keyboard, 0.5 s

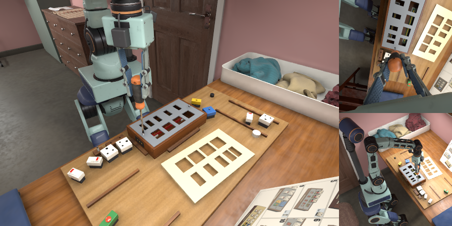R -91 261 446, 0 100 0, 96 0 -29, 30. Base. Camera 1278, -1 61 79, 100 1 0

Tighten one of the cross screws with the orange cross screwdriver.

> a2 f1 e60 x9
